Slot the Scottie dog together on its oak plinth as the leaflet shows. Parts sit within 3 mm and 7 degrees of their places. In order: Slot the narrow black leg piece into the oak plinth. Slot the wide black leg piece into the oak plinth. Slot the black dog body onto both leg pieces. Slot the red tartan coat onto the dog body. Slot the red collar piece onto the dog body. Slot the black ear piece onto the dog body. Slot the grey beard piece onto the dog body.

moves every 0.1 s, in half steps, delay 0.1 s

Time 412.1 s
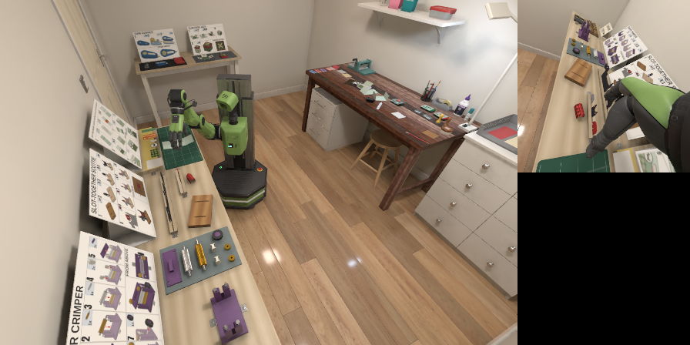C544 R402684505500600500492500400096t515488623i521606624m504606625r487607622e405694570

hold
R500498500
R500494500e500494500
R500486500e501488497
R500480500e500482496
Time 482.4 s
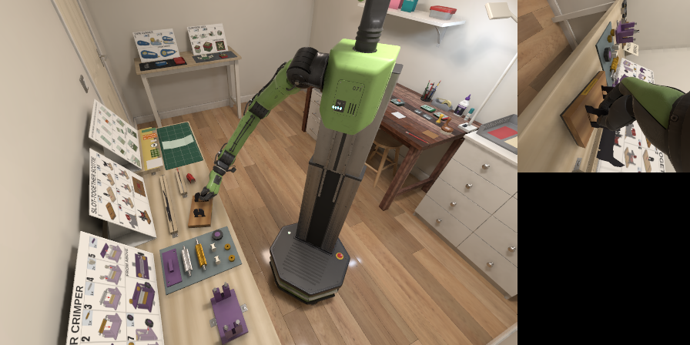C544 R432721442426566488517502402000t515539624i523553626m506552625r490543556e502636505

R504500500
R502500498
R498500496500500502500
R500500494
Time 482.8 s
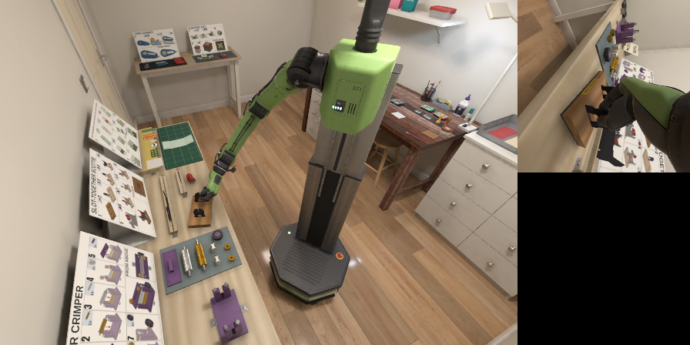C544 R432721442426566488517502402000t515539624i523553626m506552625r490543556e502636505

R504500496500500500500
R502500498
R498500500
R500500502
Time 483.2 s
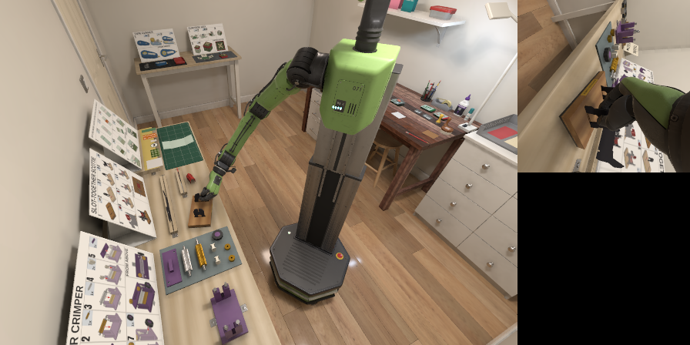C544 R432721441426566488517502402000t515539624i523553625m506552625r490543556e502637505

R504500504
R500500506
R496500504
R498500502
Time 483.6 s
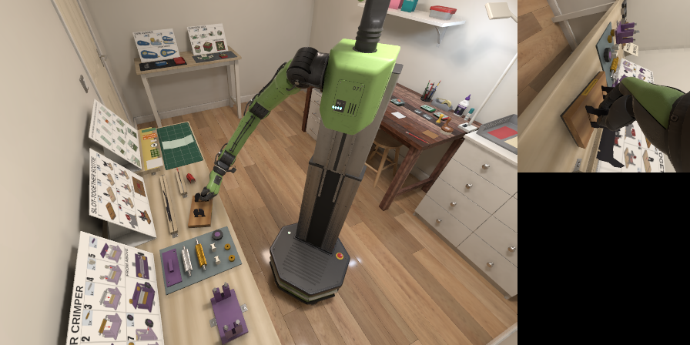C544 R432721442426566488518502402000t515540624i523553626m506552625r490543556e502636505

R504500500
R504502498
hold
R498502500
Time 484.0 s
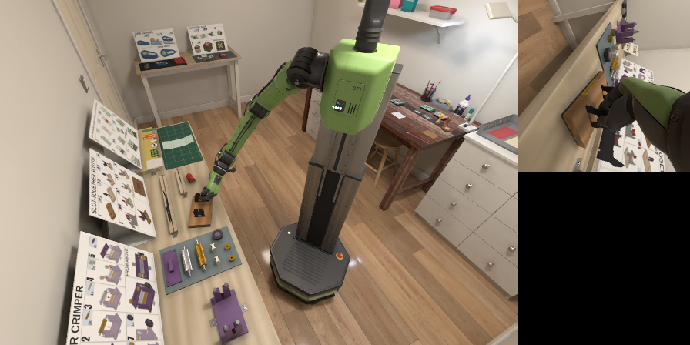C544 R432721442426566488518502402000t515540624i523553626m506552625r490543556e502637505

hold
hold
R500500498
hold
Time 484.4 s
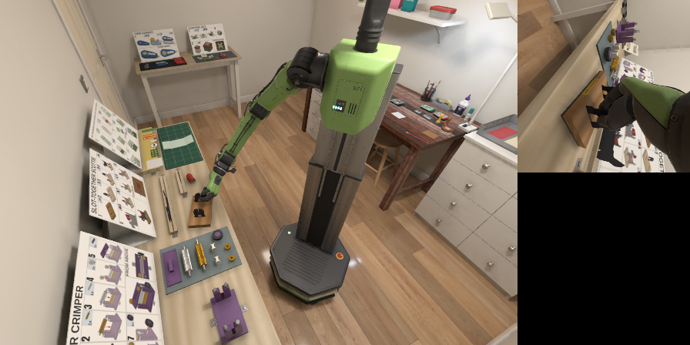C544 R432721442425565488517502402000t515540624i523553626m506552625r490543556e502637504

R500500500
hold
hold
R500492500498498500500
R500486500498498498500
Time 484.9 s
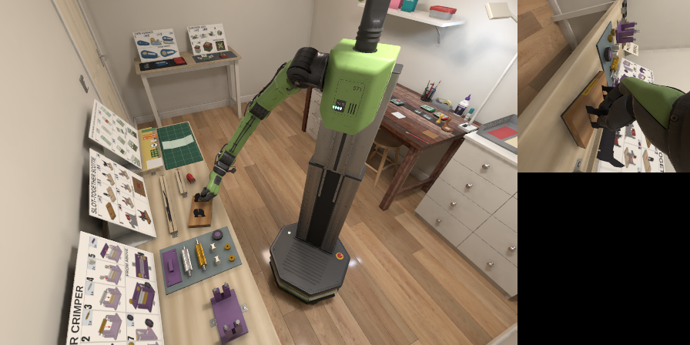C544 R432721442425566488517502402000t515540624i523553626m506552625r490543556e502637504

R500488500498498498500
hold
R500498500
hold
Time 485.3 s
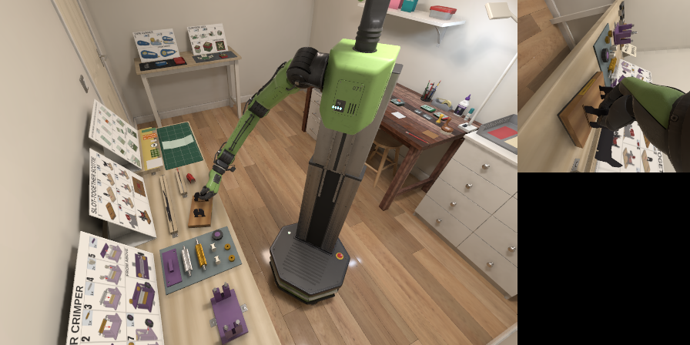C544 R432719442426566486519500402000t515540624i523553626m506552625r490543556e501635506

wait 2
R500502500496502500500
R498506498492502498500
R500506498
R500504500
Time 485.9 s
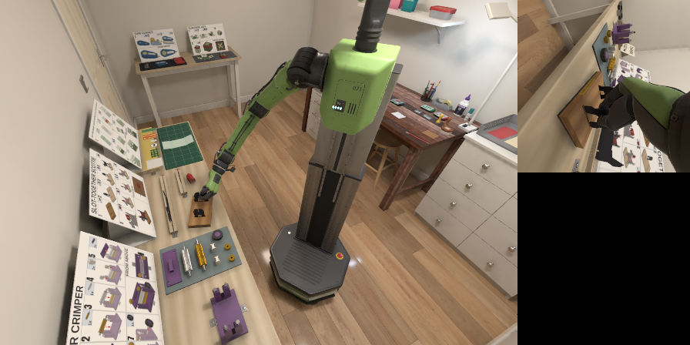C544 R432720442427566485518498402000t515540624i523553626m506552625r490543556e501636505

R498504500
R498504498498500502500
R502502496
R504500496500500500500
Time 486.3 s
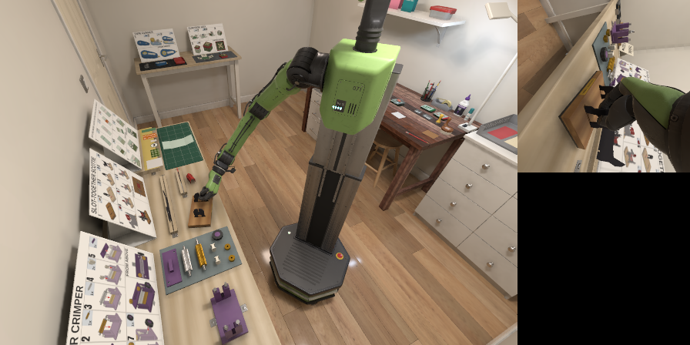C544 R432721441426566484518496402000t515540624i523553626m506552625r490543556e502637504

R502500500
R496500502
R498500504
R504500504502500498500
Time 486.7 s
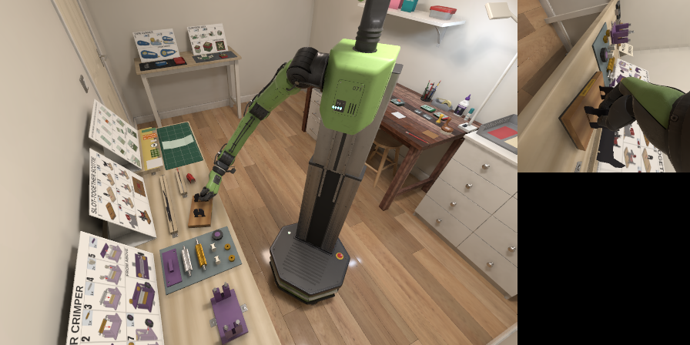C544 R432721441426566484518496402000t514540624i523553625m506553626r490543556e502637504

R500500504500500500500
R496500504
R500500502500500500500
R504500500
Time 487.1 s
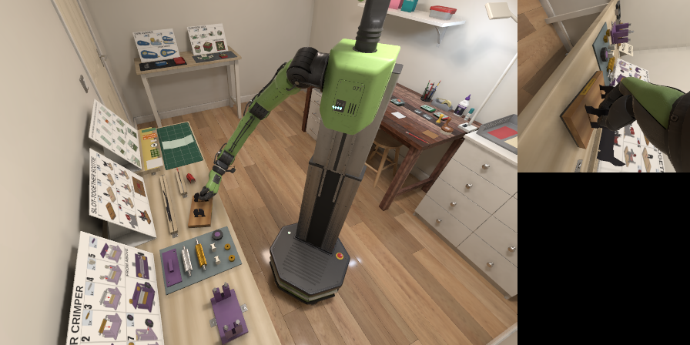C544 R432721442427566484518496402000t514540624i523553625m506553626r490543556e502637504

R500500496
R496502496498500502500
R500502496
R504500498500500500500
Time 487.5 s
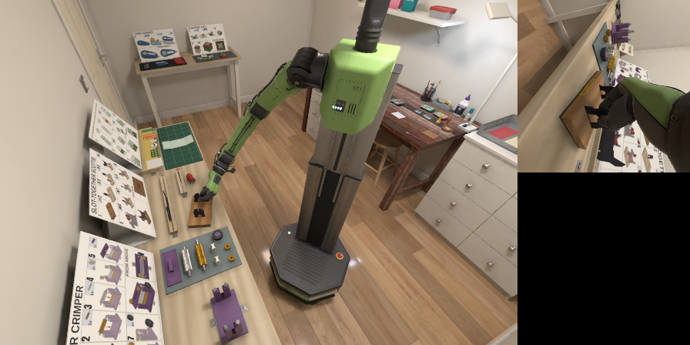C544 R432721442427566484517496402000t514540624i523553625m506553626r490543556e502637504

R502500498
R496500500
R498500502
R504500504502500500500
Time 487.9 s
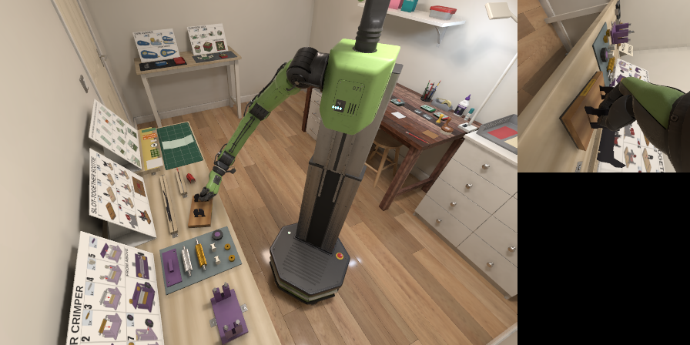C544 R432721441426566484517496402000t514540624i523553625m506553626r490543556e502637504

R500500506
R496500504500500500500
R498500502
R504500498
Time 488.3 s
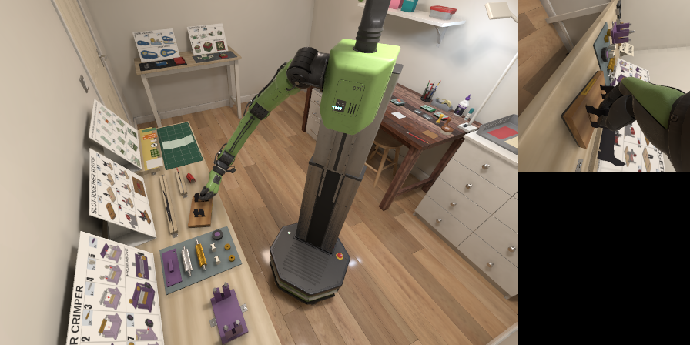C544 R432721442426566484518496402000t515540624i523553626m506553626r490543556e502637504

R504502498
R500502498
R498502500
hold
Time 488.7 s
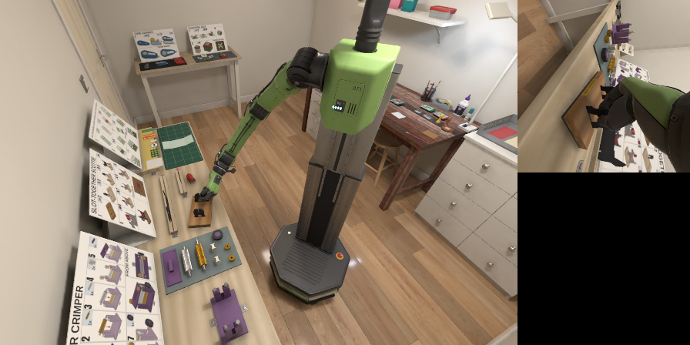C544 R432722442426566484517496402000t514540624i523553626m506553626r490543556e502637504

R500500498
hold
hold
hold
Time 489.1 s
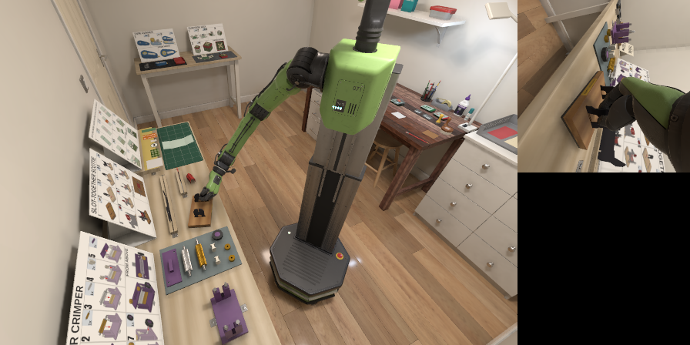C544 R432722442426566484517496402000t514540624i523553626m506553626r490543556e502638504

R500504500498500502500
R498510498496500502500
R500512498496500502500
R500510500498500502500
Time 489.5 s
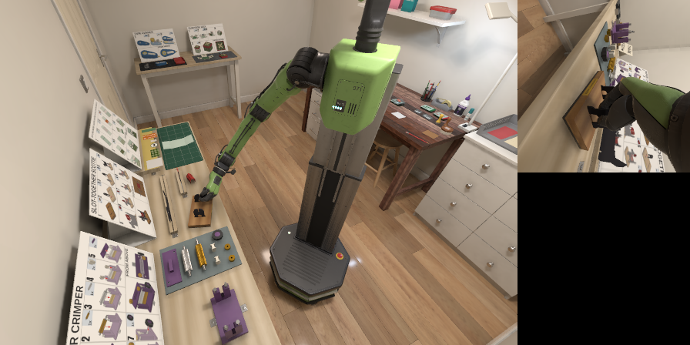C544 R432723441426565483517494402000t514540624i523553625m506553626r490543556e503639503

Rt500514495i499493497
hold
R498502500
hold
hold
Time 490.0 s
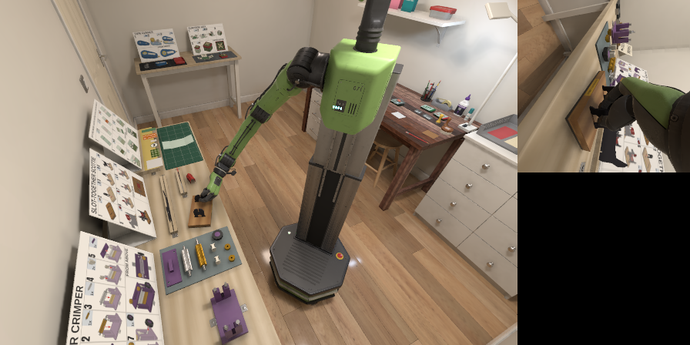C544 R432724442425564483517494402000t514540624i524552625m506553626r490543556e503640501

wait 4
Rt501512495i498494497m500494497
Rt500505498i499498499m500497499
Rt500499500i500501500m500501500
Rt500498500i501502500m500502500
R500500500t500497500i500503500m500503500
Rt500496500i500504500m500504500
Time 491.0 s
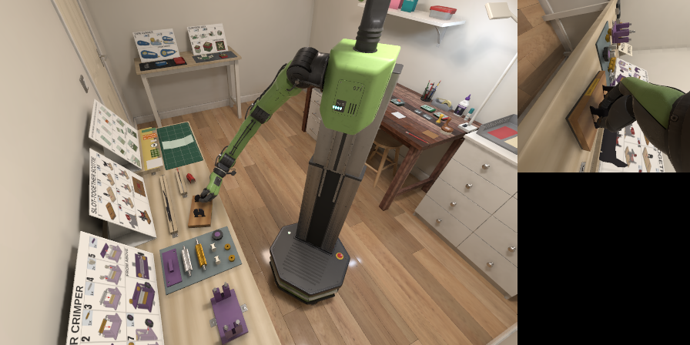C544 R432724442425564483517494402002t514538624i524554625m506554626r490543556e503640501

Rt500495500i500506500m500506500r500498504
Rt500497500r500499505
Rt501499500r500499505
Rr500499505
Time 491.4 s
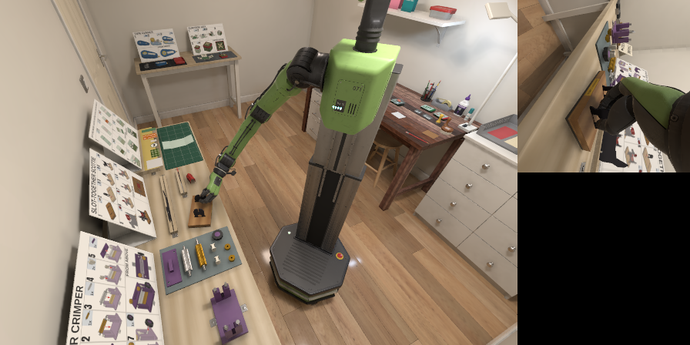C544 R432724441425564483517494402012t514533624i524560625m506560626r490542560e503640501

Rr500499505
Rr500499504
hold
hold
hold
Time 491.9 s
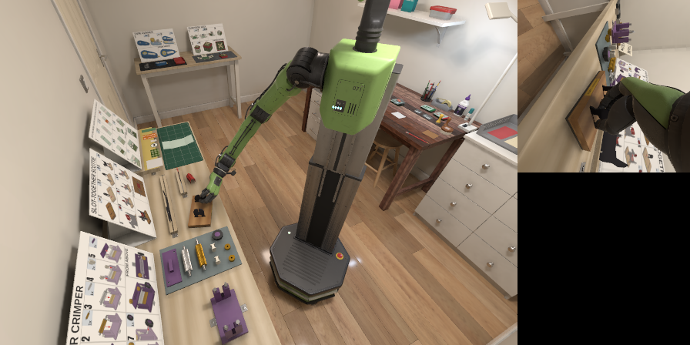C544 R432724442425564483517494402013t515533624i524560625m506561626r490540566e503640501

hold
R498502498
hold
R500500498500500500500
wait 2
R500486500500500498500t500497500i500503500m500503499
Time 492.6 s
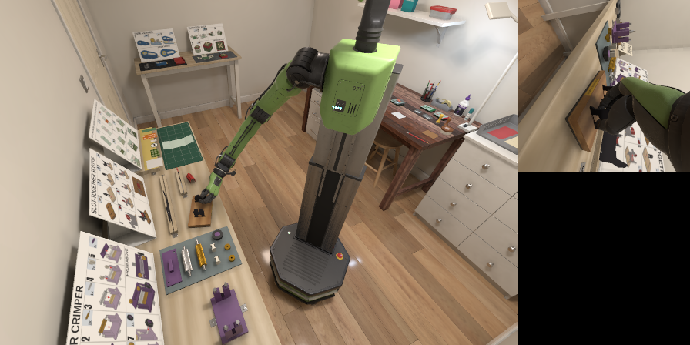C544 R431724441425564483517494402013t515533624i524560625m506561626r490540566e503640501

R498468502502498494500t500496500i500504500
R498448502502496488500m500503500
R496438500504498484500
R482446492504510484500
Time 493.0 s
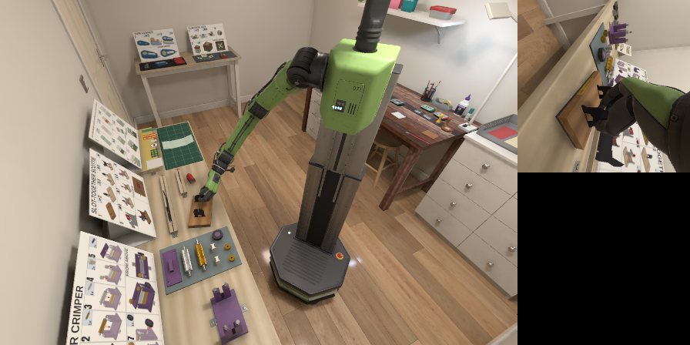C544 R431718441428567483518494402019t515530624i524564625m506564625r490540566e500634506

R468460481504522486500
R456472475504532490500
R450478475502536494500
R448482477498538494500
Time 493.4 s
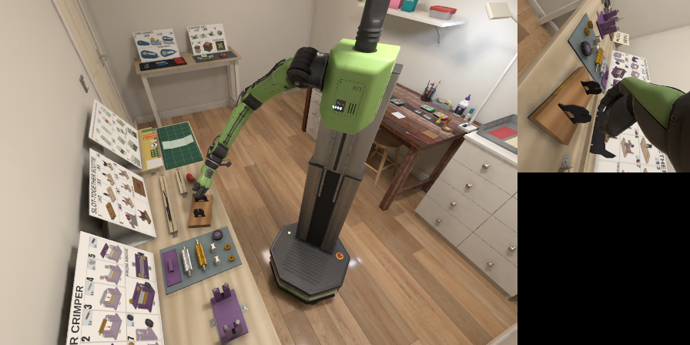C544 R426709439434575494504496400020t515529624i524564625m506564625r490540566e493627508

R450484477496538496500
R452486479496538496500
R456488479494536496500
R458490479494536494500
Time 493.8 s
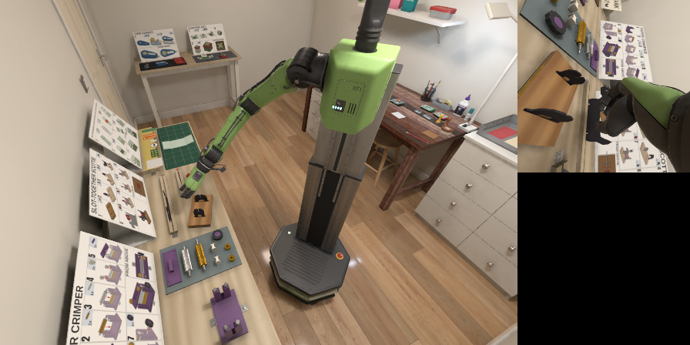C544 R416706435438577511477495403020t515529624i524564625m506564625r490540566e491631501

R458490479494536494500
R460490481494536494500
R462492483492536492500
R464492483492536492500
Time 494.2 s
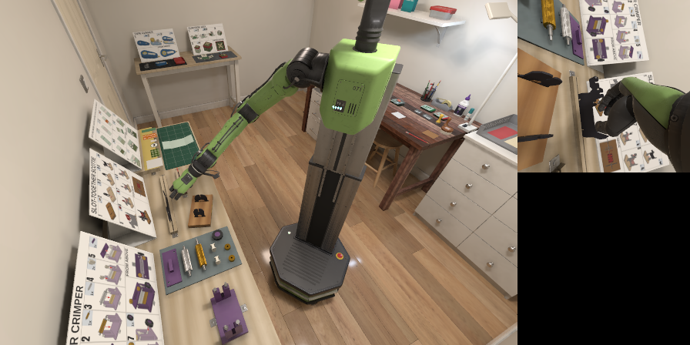C544 R408704432446581523452492413020t515529624i524564625m506564625r490540566e489636492

R464494485494536492500
R466494487494536492500
R470496489492536490500
R472496489492536490500
